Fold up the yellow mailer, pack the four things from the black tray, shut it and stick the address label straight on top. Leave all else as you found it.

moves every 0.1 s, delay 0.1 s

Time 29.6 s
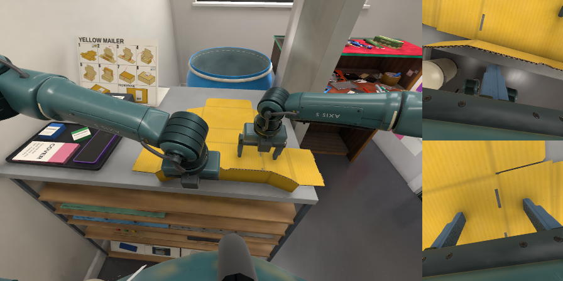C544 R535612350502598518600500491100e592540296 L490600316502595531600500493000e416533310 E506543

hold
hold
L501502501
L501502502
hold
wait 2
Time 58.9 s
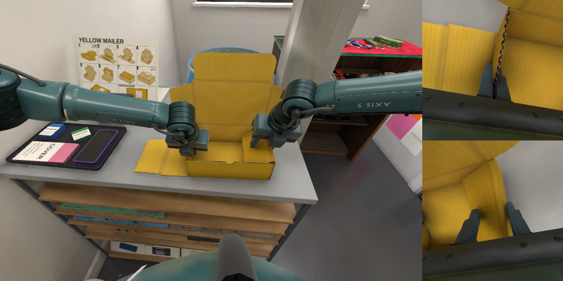C543 R536601350495591541600507495046e596522291 L485611352503591542599501490003e414538310 E506543

R505518512511504493500
R504514506505502497490
R505511502501501499489
R504509501500500500490
R505508500499500500490
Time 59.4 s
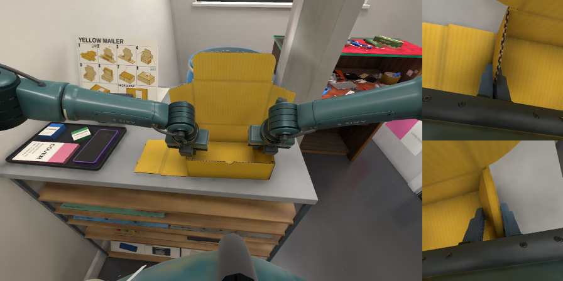C543 R539606354504585552600500492028e594524293 L485611352503591542599501490003e414538310 E506543

R507508500499501499490
R509507500499501499490
R510507500498501498490
R510507500498501497490
R509507500498502496490
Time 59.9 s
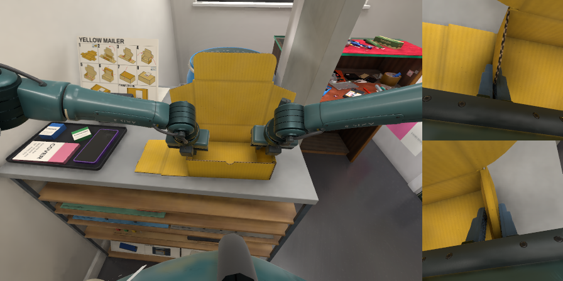C543 R540605354501585553600503493021e597524291 L485611352503591542599501490003e414538310 E506543

R508508500498502497490
R508508500498502497490
R507508500498502496491
R507508500498502496491
R507508500498501496491
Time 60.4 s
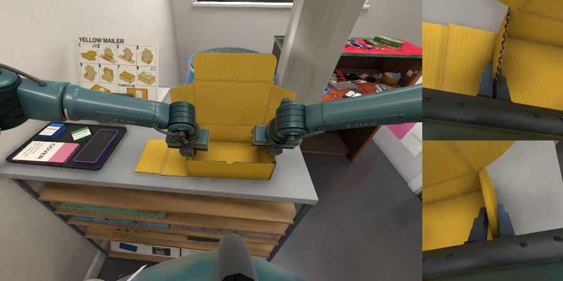C543 R540605354501585553600503493017e597524291 L485611352503591542599501490003e414538310 E506543

hold
R506508500498502497493
R506508500498502497493
R505508500498502497494
R504508500498501497495
